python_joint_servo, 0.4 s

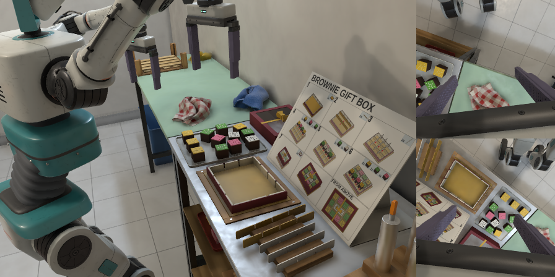R joints -12 133 27 103 -47 90 -152, 384 -334 324, 0 0 -100, 1 100 0, 128. L joints 94 23 -78 97 -84 103 -105, 435 67 196, 0 0 -100, 0 100 0, 128. Torso joints 335. Base. Camera -307 -999 620, 62 64 -47, 69 -72 -8
right.servo_j([-0.202, 2.328, 0.472, 1.793, -0.812, 1.563, -2.652])
right.gripper.move(0.128)
left.servo_j([1.649, 0.403, -1.367, 1.698, -1.468, 1.793, -1.828])
left.gripper.move(0.128)
torso.move(0.335)
base.move(0.000, 0.000, 0.000)

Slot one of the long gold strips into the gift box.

right.servo_j([-0.128, 2.307, 0.399, 1.793, -0.849, 1.577, -2.524])
